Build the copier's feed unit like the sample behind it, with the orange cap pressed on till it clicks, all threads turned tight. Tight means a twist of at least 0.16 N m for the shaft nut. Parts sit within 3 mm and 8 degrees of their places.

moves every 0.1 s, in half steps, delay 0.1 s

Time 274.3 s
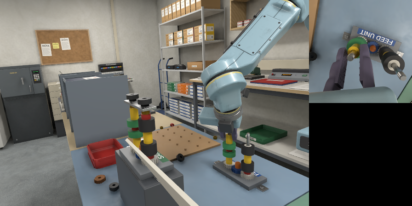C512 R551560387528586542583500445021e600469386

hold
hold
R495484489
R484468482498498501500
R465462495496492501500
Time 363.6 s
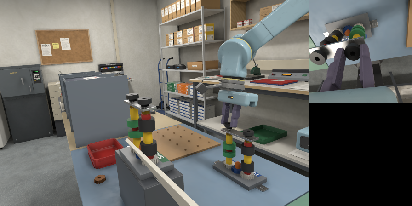C512 R546551390481598490459501591024e622458374

R497504505502474499508
R494504500501448498500
R494500493501424498500
R493500492503414497500
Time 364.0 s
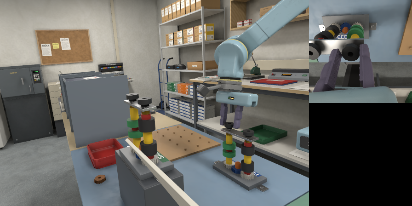C512 R546552390486598487435501576032e620457378

R497500488503412497500
R496502487504412499500
R499500490504414499500
R501500489504412499500
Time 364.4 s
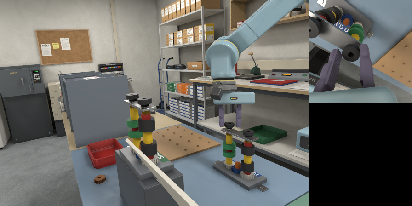C512 R545552388497599484402500520032e614456386

R501500489504414501500
R504500491505414503500
R505500490505412503500
R508502491505412503500
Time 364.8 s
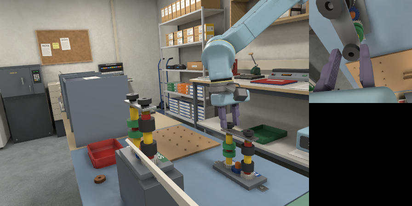C512 R546552386506599488410500456032e611456391

R508502491503414503500
R509500495503414503500
R509500495503412503500
R510502497502412506500
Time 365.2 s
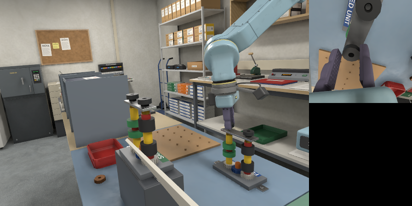C512 R547552385509599496455500411032e610456394

R512502499500412506500
R511500501499414504500
R511500501499412504500
R509502504499414504500
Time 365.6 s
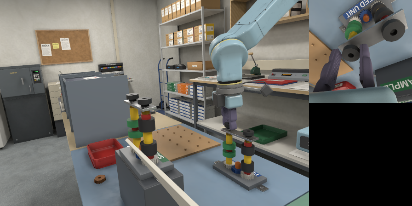C512 R550552384507600501519499402032e611454398

R510500505500412506500
R509500508497414505500
R507500508497412503500
R505500509497412503500
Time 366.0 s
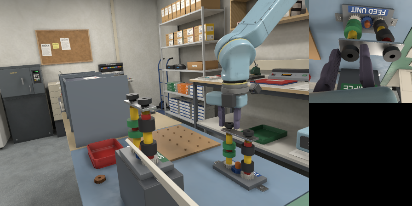C512 R552552386502600502580499441032e612451406

R504500507497414503500
R503500512496414501500
R501500512498414501500
R499500511501414502500
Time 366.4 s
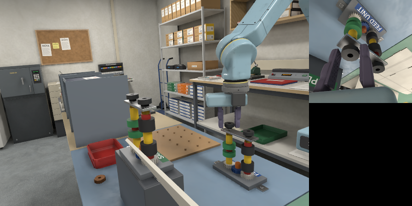C512 R552552388501600500600499493032e612450411

R498500509501412502500
R497502511500412500500e492504523
R495502510500416500500
R493500506500426500500
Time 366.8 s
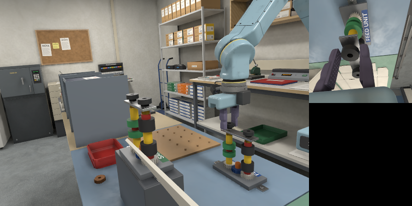C512 R552553390500600500583500556032e610451417

R493498504500444500487
R494498500500480500500
R499498496500516500500
R504500493500562500500
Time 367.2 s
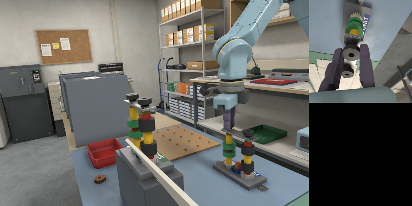C512 R551552390500600500563500577026e609452420

R505500490500596500500
R505500488500612500500
R502500487499614498490
R501500487499614498500
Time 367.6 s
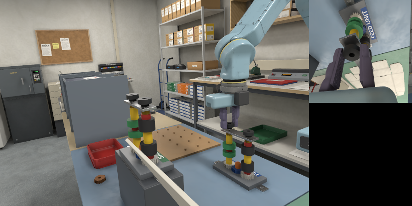C512 R552552388500600500598500518025e611451414

R497500488499614498500
R495500489499614498500
R493500490499616498500
R491500492499614498500
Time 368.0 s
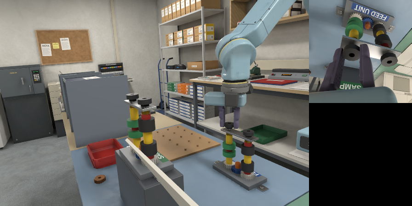C512 R551552386500600501571500430025e613451404

R490500495498614499500
R489500497498614499500
R488500501499614498500
R488500503499614498500
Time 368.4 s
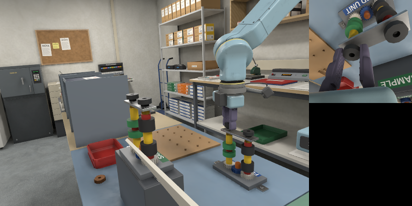C512 R549552385501600500505500400025e613452398

R489500505498614499500
R492500509500614500500
R493502510500614500500
R495502512499614498500e504516457
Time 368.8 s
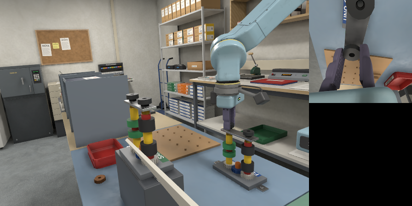C512 R546552386501600500421500439025e614456389

R498502513499614498500
R500502515500612500500
R502502514499614498500
R506502513499612498500
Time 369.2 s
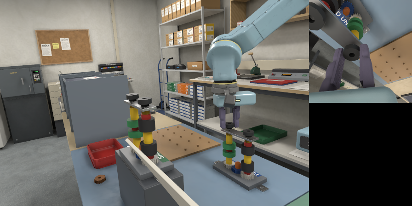C512 R545552388500600499400500508025e614458382

R508502512499614498500
R510502512499614498500
R511502509499610498500
R510502505499590498500
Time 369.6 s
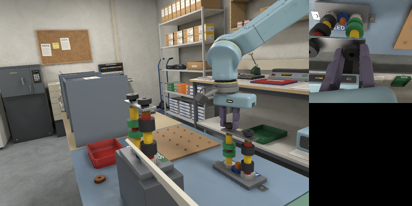C512 R547552390499600499449500586025e617465370

R509502504499564498500
R505502503499534498500
R502502501499512498500
hold
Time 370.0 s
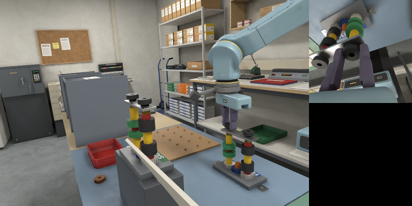C512 R548552391499600500477500597025e618467366

hold
R501502502499488498510
R497502505500470500507
R494502502500436500500
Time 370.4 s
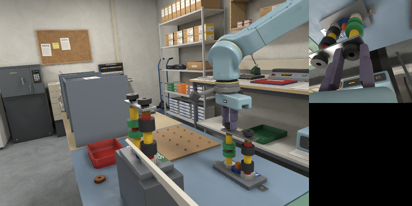C512 R547552391500600500468500595032e617467367

R490500495500406500500
R489498491500392500500
R490498488500392500500
R492498488500390500500
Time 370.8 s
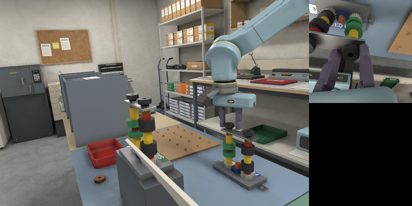C512 R546552390500600499417500556032e616462374

R496500487500390500500
R498500486500390500500
R502500485500390500500
R504498486500392500500
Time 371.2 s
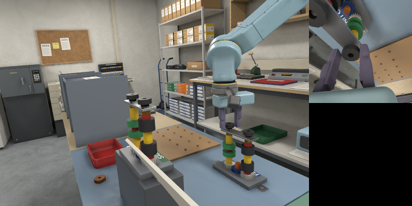C512 R545553387501600500403500478032e614458383

R509500489500390500500
R510500491500390500500
R512500492500390500500
R513498494500392500500
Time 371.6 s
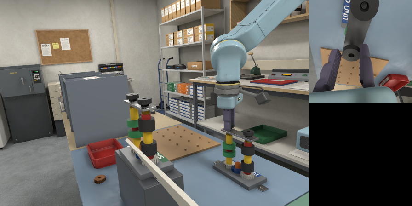C512 R547553385501600500450500413032e613455391

R513500496500392500500
R513500501500392500500
R514500504500392500500
R512500507499390502500
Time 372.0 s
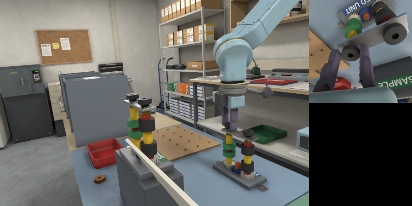C512 R550552384501600500529500404032e613453399

R510500507499390502500
R509498510500392500500
R508500512500392500500
R504500513500390500500
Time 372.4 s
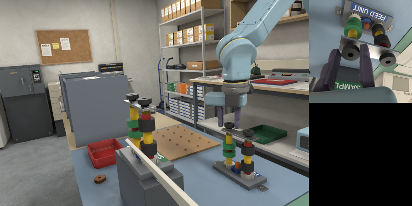C512 R552552386501600500590499456032e612451407

R502500514501390502500
R498500513501390502500
R496500514500394500500
R495500510500414500500
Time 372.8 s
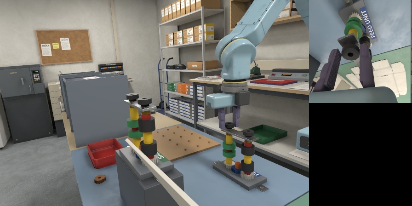C512 R552552389500600500593500536032e611450415

R495500504500440500487
R496500499500476500500
R498500499500516500500e502498487
R502500493500560500500
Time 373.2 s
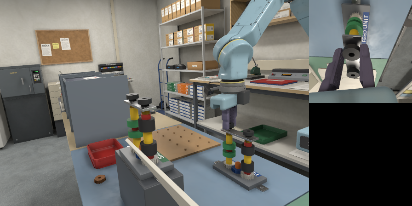C512 R551552390500600500579500562026e609451418

R504500491500594500500
R503500489498608501500
R501500487500612500492
R499500488500610500500
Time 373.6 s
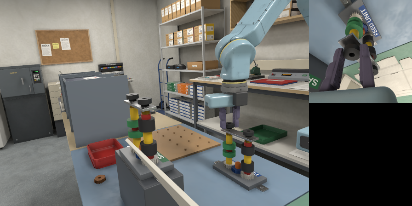C512 R552552388500600500600500501025e611450413

R495500491500608500500
R493500492499610498500
R491500492499610498500
R490500495499610498500
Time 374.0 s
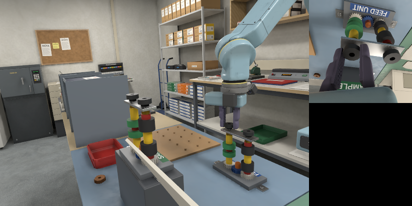C512 R551552386500600500570500428025e612451405

R491500496499610498500
R489500499499610498500
R490502501499610498500
R491502505499610498500
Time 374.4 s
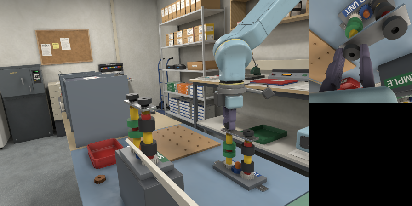C512 R548552385501600500495500400025e613453398

R492502507499610498500
R492502509499610498500
R495502510499610498500
R495502512500610500500
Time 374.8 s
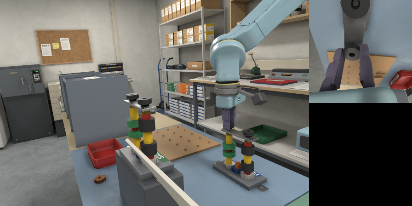C512 R546552386501600499417500444025e613456388

R498502513500610500500
R499502513499610498500e508520456
R504502513499608498500e508522456
R506502513500610500500
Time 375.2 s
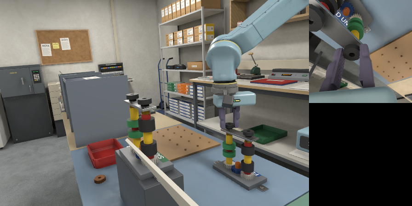C512 R545552388500600499401501512025e614459382

R508502512499610498500
R509504510501608498500
R511504509501606498500
R510502505499586498500
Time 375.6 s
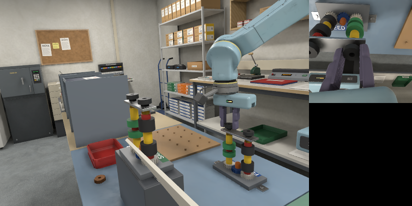C512 R547552390500600499441501581025e616463373

R507502504500562500500
R505502503500534500500
R502502501499512498500
hold
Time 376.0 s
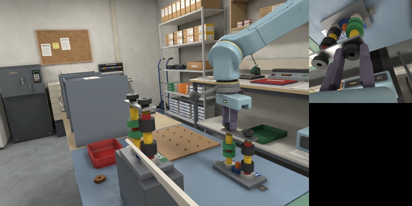C512 R548552391499600499477501597025e618467366

hold
R499502502500488500510
R497502505500470500507
R494502502500436500500
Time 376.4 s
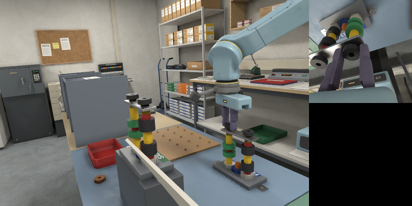C512 R548553391499600499471500596030e617467366

R490500495500406500500
R489498491500394500500
R490498488500392500500
R492500488500392500500
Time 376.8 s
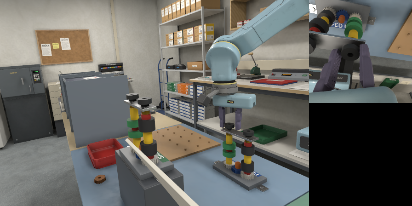C512 R546553390500600499417501556032e615462375

R496500487500390500500
R500500485500390500500
R502498485500390500500
R504498486500390500500
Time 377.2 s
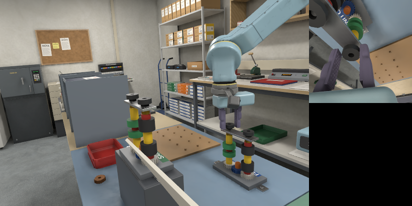C512 R545553387501600499405501468032e613458385

R507500490500390500500
R510500491500392500500
R512500492500392500500
R513500494498392501500
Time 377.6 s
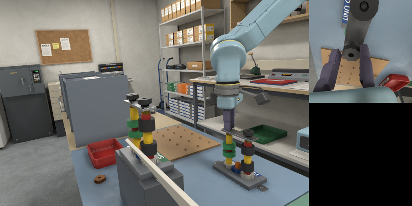C512 R547553385501600500450501413032e613455391

R513500496498390501500
R513500501501390502500
R513498502501392502500
R512498507501390502500
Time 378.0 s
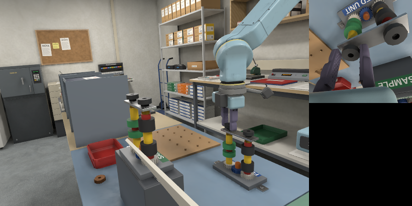C512 R550553384501600500529500404032e613453399

R511500509500390500500
R509500510500392500500
R508500512500392500500
R506500513501392502500
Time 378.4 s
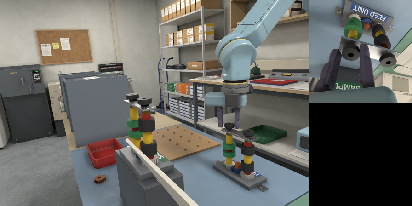C512 R552553386501600500590499456032e612451407

R502500514501390502500
R498500513500390500500
R495500512500396500500
R494500508500414500500
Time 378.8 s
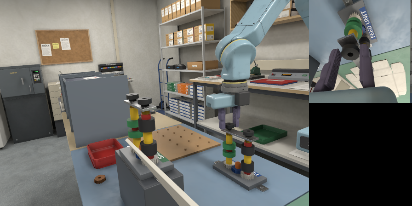C512 R552553389500600500593500536032e611451415

R495500506500440500487
R496500501500476500500
R498500499500516500500
R502500493500560500500
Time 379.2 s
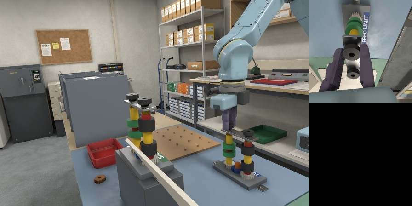C512 R551553390500600500576500564025e609452419

R504500491498594501500
R503500489498608501492
R501500487499610498500
R499500488499610498500
